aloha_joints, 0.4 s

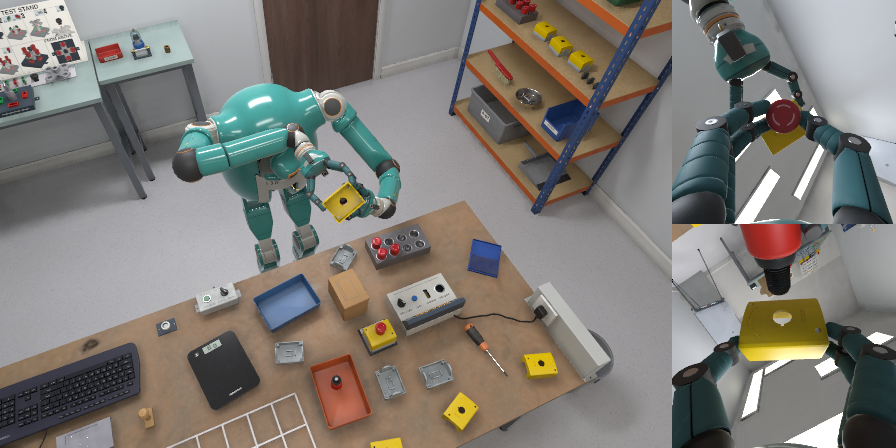R joints 128 47 -76 111 -142 83 -151, 551 30 557, 98 15 -11, -9 88 46, 87, tips 0 -53 146, 12 51 147, -12 51 147. L joints 49 35 -18 97 -4 39 52, 510 71 468, 12 -71 70, 54 -54 -64, 27, tips 0 22 145, 12 -22 146, -12 -21 146. Torso joints 468. Base. Camera 1306 -321 1564, -53 25 -81, 41 91 1
[0.849, 0.617, -0.320, 1.693, -0.062, 0.689, 0.907, 0.21, 0.000, 0.022, 0.145, 0.012, -0.022, 0.146, -0.012, -0.021, 0.146, 2.240, 0.813, -1.331, 1.939, -2.478, 1.453, -2.641, 0.69, 0.000, -0.053, 0.146, 0.012, 0.051, 0.147, -0.012, 0.051, 0.147, 0.468, 0.000, 0.000, 0.000]

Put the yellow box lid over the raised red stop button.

[0.849, 0.617, -0.320, 1.692, -0.063, 0.691, 0.905, 0.10, 0.000, 0.007, 0.140, 0.012, -0.010, 0.143, -0.012, -0.012, 0.143, 2.237, 0.791, -1.347, 2.010, -2.511, 1.521, -2.585, 0.57, 0.000, -0.036, 0.145, 0.012, 0.038, 0.147, -0.012, 0.038, 0.147, 0.468, 0.000, 0.000, 0.000]
